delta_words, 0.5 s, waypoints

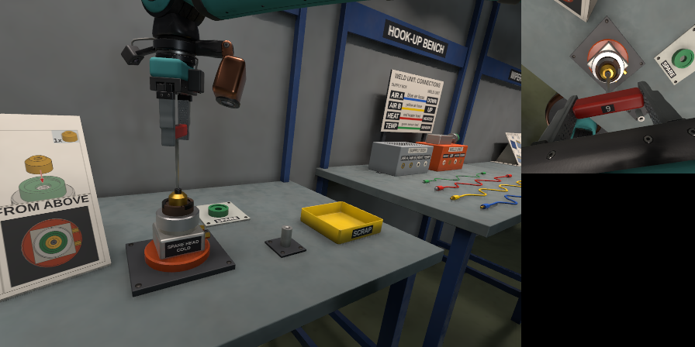R -146 58 463, 1 100 0, -1 0 100, 79. Camera 306, 2 24 97, 100 -7 0

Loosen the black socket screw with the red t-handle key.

R right 1 down 4 near 1 close 11
